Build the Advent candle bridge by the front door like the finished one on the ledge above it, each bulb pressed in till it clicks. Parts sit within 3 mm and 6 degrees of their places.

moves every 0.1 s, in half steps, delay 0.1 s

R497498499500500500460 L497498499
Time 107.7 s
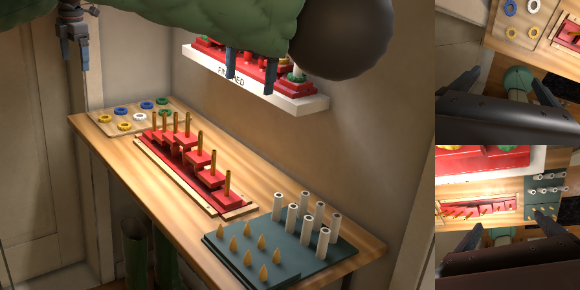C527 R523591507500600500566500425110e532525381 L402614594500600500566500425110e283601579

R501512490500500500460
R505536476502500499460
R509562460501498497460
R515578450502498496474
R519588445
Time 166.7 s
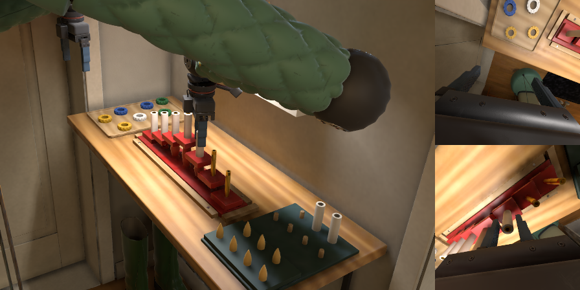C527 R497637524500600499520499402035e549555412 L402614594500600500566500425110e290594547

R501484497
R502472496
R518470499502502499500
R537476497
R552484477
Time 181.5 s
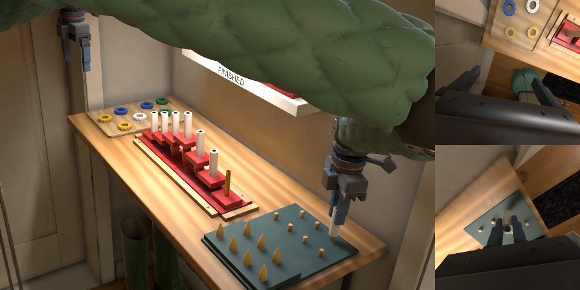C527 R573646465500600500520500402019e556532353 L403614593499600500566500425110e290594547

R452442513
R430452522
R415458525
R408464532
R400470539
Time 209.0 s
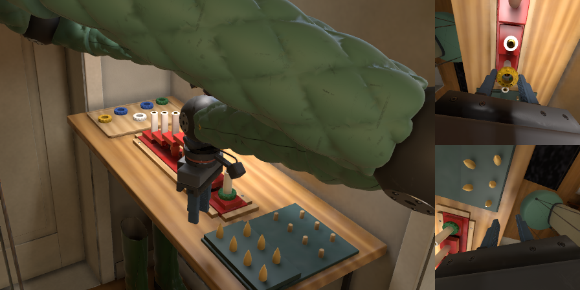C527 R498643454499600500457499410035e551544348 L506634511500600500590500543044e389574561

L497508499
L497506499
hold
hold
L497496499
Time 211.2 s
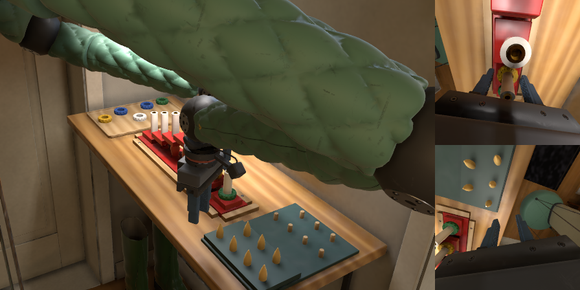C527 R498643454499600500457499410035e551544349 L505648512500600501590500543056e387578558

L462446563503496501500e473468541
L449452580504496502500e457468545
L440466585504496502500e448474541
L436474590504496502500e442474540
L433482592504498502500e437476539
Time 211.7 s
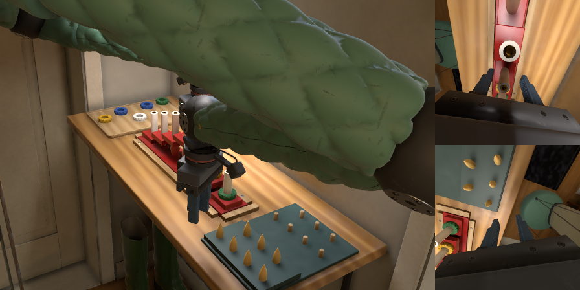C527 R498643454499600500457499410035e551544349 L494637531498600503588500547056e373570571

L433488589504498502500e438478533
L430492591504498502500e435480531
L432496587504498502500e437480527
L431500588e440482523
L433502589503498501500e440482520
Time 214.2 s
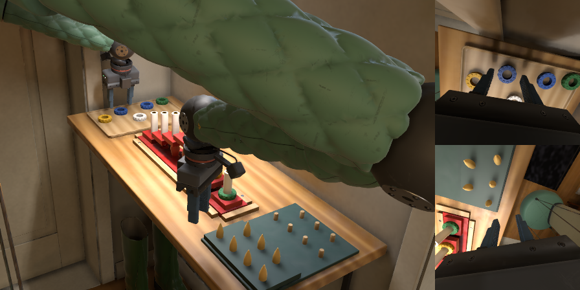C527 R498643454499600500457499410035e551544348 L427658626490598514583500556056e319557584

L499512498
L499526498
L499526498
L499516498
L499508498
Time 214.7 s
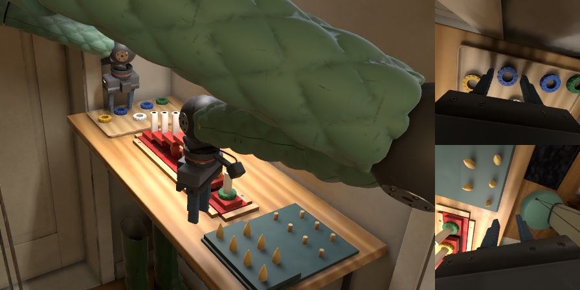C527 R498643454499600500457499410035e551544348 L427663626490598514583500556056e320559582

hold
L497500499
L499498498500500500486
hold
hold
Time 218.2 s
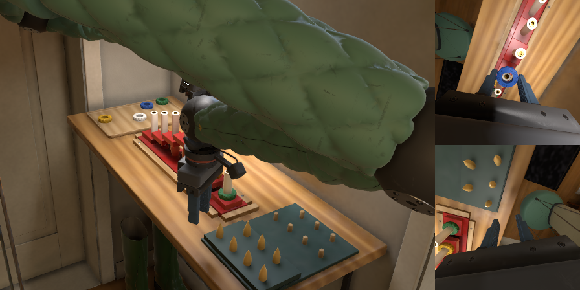C527 R498643454499600500457499410035e551544349 L496625524487598512570500571044e386569565

L497506502
L496500500
hold
hold
hold
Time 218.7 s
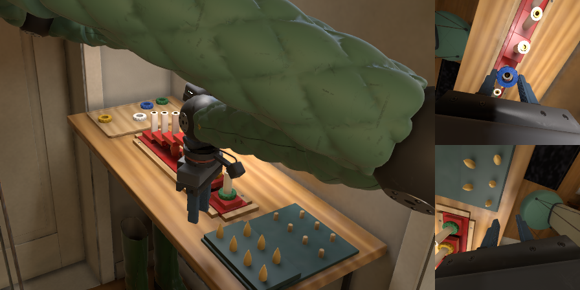C527 R498643454499600500457499410035e551544348 L496627524487598513570500571044e386570565

hold
hold
L497500502
L497504502
L496510500
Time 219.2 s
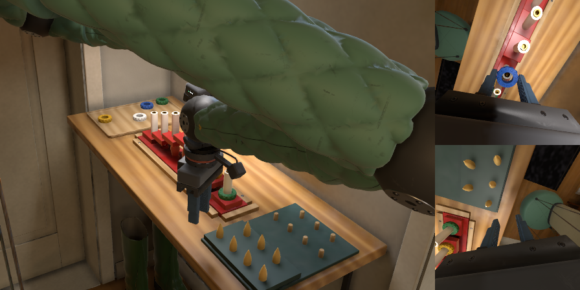C527 R498643454499600500457499410035e551544348 L497627524487598513570500571044e386570565

L497510499
hold
L497500499
hold
hold
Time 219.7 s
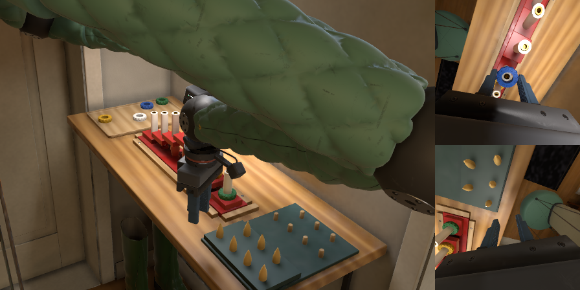C527 R498643454499600500457499410035e551544348 L497630524487598512570500571044e386571565

L496518498
L496542498e506512487
L496556498e507518484
L498558501e506520483
L497546499e506518483
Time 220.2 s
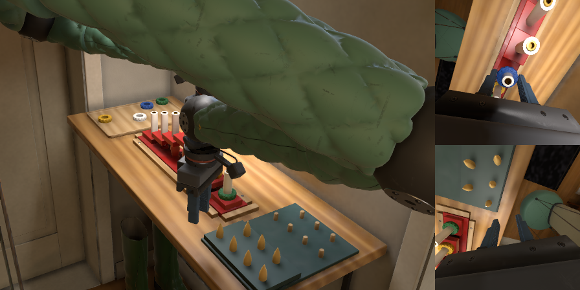C527 R498643454499600500457499410035e551544348 L496639524487598512570500571044e385575562

L497530499e506510487
L497514499
L497506499499498498512
hold
L497498499500500500500
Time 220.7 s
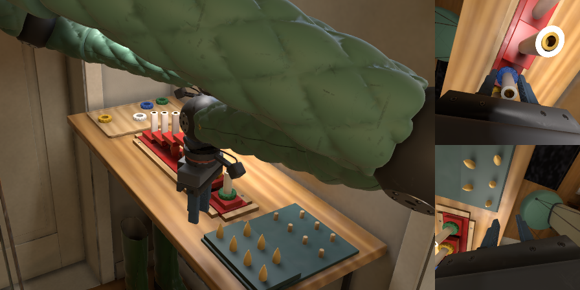C527 R498643454499600500457499410035e551544348 L496646524488599512569500572044e385577561

hold
L498494501
L497484499
L495468503
L486450524499504498500
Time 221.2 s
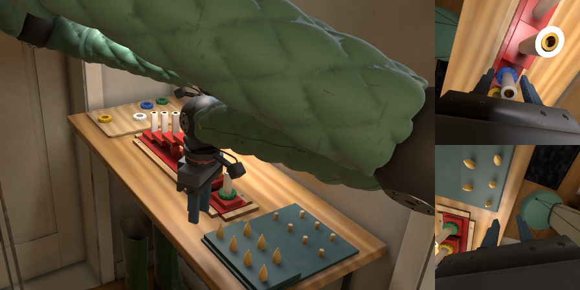C527 R498643454499600500457499410035e551544349 L496644524487598512570500572056e385576562

L474438547496506498500e473468537
L456450572495506496500e451466547
L443470586495506496500e435472544
L437488591496506498500e430480538
L438494593496504498500e429482534
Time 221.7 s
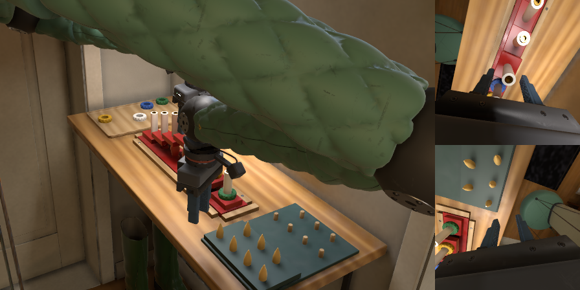C527 R498643454499600500457499410035e551544349 L487633541491599510573500568056e368568573

L441502589496504498500e431484528
L439506590498506497500e433484524
L438510593498506497500e434484522
L443514593496506498500e441486518
L445518596496504498500e445488513
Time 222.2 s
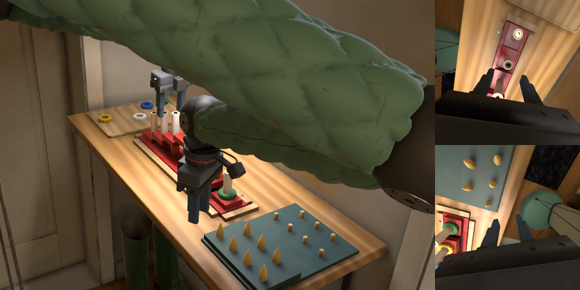C527 R498643454499600500457499410035e551544348 L471635565494600507577500564056e348563581

L445524596496504498500e450490510
L448530590496506498500e462494506
L451536591498506497500e465496504
L451538591497506495500e469498502
L453540587495506496500e478502499
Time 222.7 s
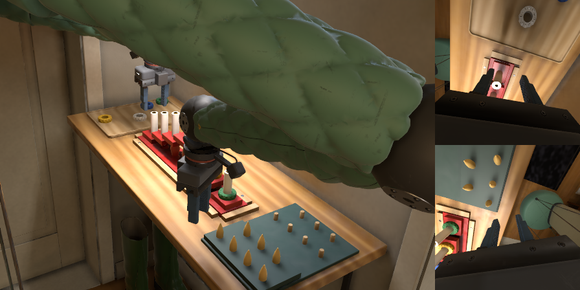C527 R498643454499600500457499410035e551544348 L458644591497600504580500561056e334561583

L450544589496506498500e483504498
L452544585498504497500e492506498
L456542576498504497500e495508496
L465538559498504497500e504510495
L479528533499504498500
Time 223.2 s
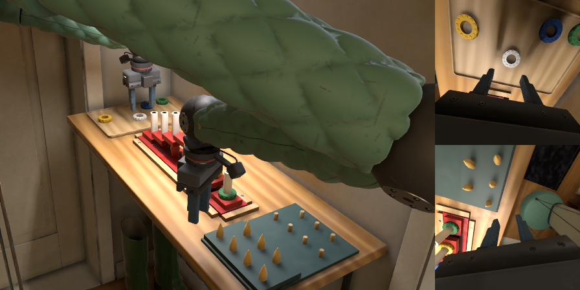C527 R498643454499600500457499410035e551544348 L446656613500600500582500557056e329561582

L492514509
L497502499500500500500
hold
hold
hold
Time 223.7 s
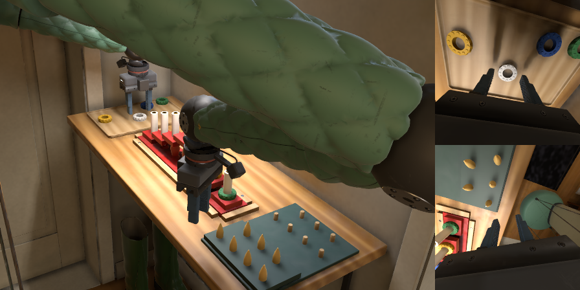C527 R498643454499600500457499410035e551544348 L444659616500600500583500556056e329562582

L499512498
L500526500
L499526498
L497516499
L497510499
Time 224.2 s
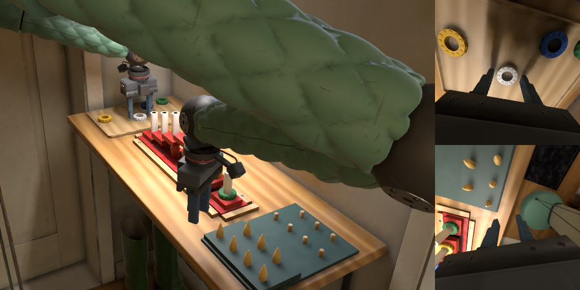C527 R498643454499600500457499410035e551544348 L445664616500600500583500556056e330565581

L497504499
hold
L497498499500500500486
hold
hold
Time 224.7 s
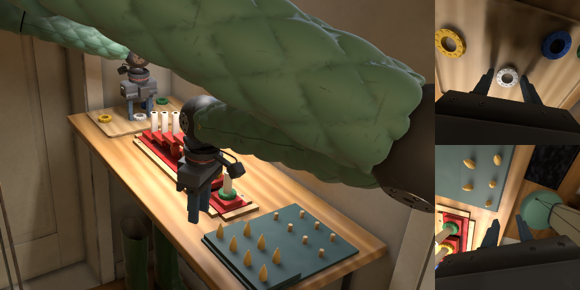C527 R498643454499600500457499410035e551544348 L445665616500600500583500556054e331565580

hold
L497496499
L497486499
L500472496500500500496
L511456475
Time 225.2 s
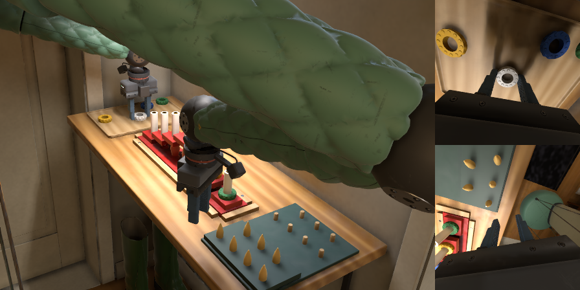C527 R498643454499600500457499410035e551544348 L445662615500600500583500556045e330564581

L524444454500502500500
L535438436e522486506
L542434425500502500500e529486506
L546436419500504500500e533492504
L546440416e538500501
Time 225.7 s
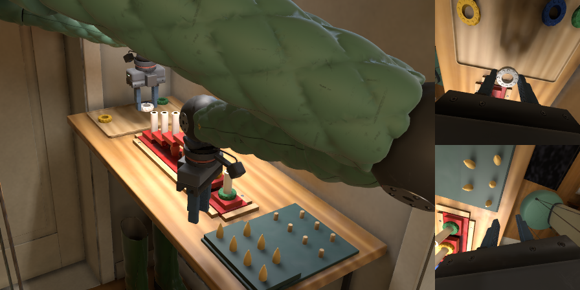C527 R498643454499600500457499410035e551544348 L455647598500600500584500554045e332560583

L546444416499504498500e544500500
L547448413e547502498
L546450411500504500500e554504497
L547454409e559506494
L548454408498504501500e562506492
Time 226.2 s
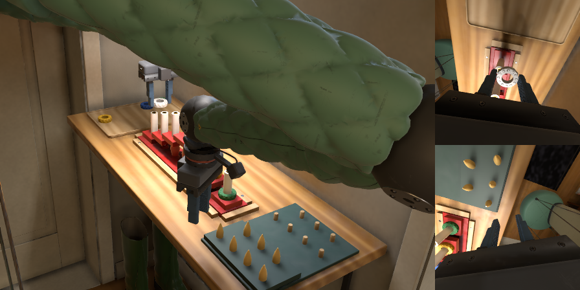C527 R498643454499600500457499410035e551544348 L468634575500600501586500551045e342560583

L547456409498504501500e563506489
L546458407500504500500e566506487
L546460407500504500500e570506485
L548460406500504500500e573508483
L547462409499504498500e574508481
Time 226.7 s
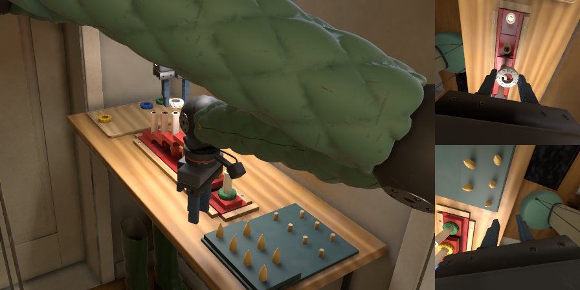C527 R498643454499600500457499410035e551544348 L481623550500600500588500548045e358561580

L539472423e565508481
L530484439500502500500
L515498466
L503508489
hold
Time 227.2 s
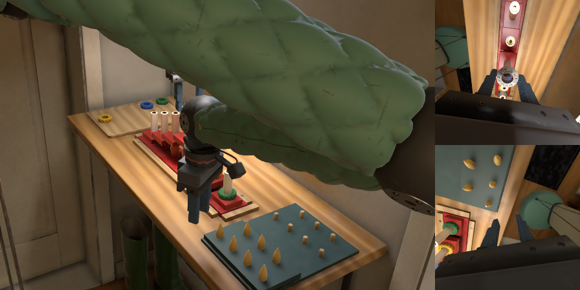C527 R498643454499600500457499410035e551544348 L488621537500600500588500547045e368563577

L497502502
hold
hold
hold
hold
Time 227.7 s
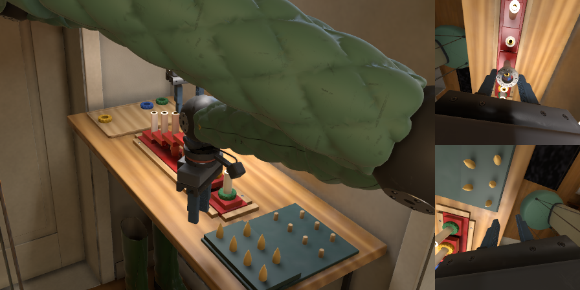C527 R498643454499600500457499410035e551544348 L488621537500600500588500547045e368564576

hold
L496500500
L494504501
L494508501
L496510500
hold
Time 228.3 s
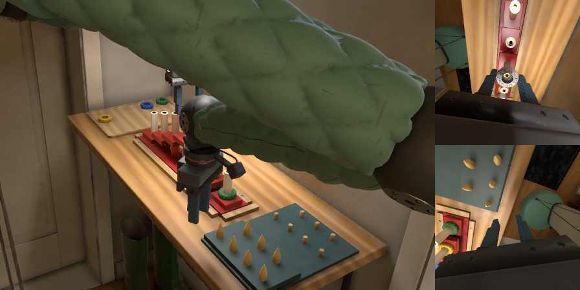C527 R498643454499600500457499410035e551544348 L488623538500600500588500547045e367564576

hold
hold
L498520497
L498544497
L496558498e507522484
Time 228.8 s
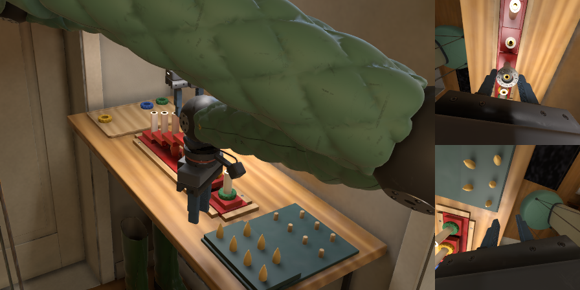C527 R498643454499600500457499410035e551544348 L488627537500600500588500547045e367567575

L498558501e507518484
L498546501e506516487
L497532499
L496514500
L497506499499500498511
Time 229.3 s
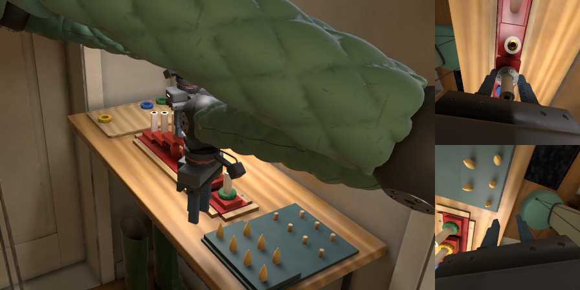C527 R498643454499600500457499410035e551544348 L488640537500600500588500547045e367570572

hold
hold
hold
L497494499
L497482499
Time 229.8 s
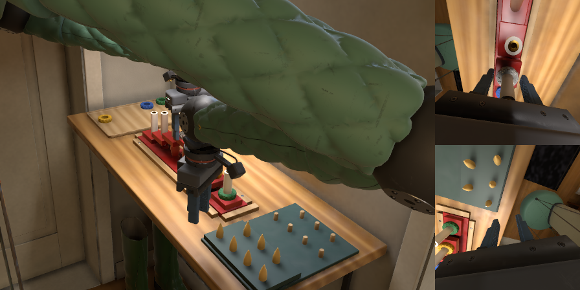C527 R498643454499600500457499410035e551544348 L488640537500600500588500547056e367571572

L493472504
L477468529501500502500
L460474555504498502500
L446486579e455476526
L441502589504498502500e448476525
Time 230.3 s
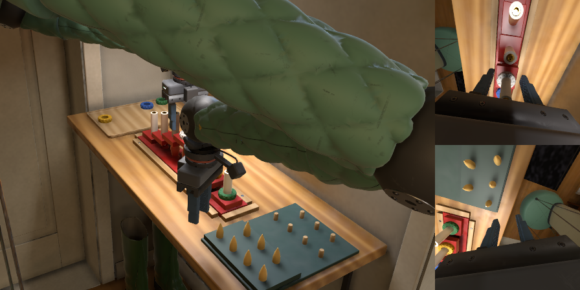C527 R498643454499600500457499410035e551544348 L483634545499600501588500548056e359566577

L440508597504498502500e450478522
L445508596505496501500e454482517
L449508601505496501500e460484514
L454512600505498504500e470484512
L457514605505498504500e478486510
